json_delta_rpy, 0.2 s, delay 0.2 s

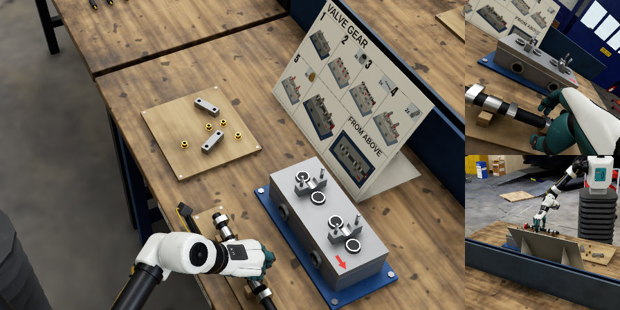R 440 -455 40, 17 0 -99, 83 -54 14, 44, tips 15 17 124, 24 76 125, 6 77 125, -10 40 66, -21 39 60. Base. Camera -86 -862 1197, 49 42 -76, 65 -76 0

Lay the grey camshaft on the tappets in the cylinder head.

{"arm": {"grip": 0.36, "thumb": {"thumb_x": -0.1, "thumb_y": 5.1, "thumb_z": 0.3}, "index": {"index_x": 0.0, "index_y": -4.7, "index_z": -0.1}, "middle": {"middle_x": 0.0, "middle_y": -5.2, "middle_z": -0.1}}}
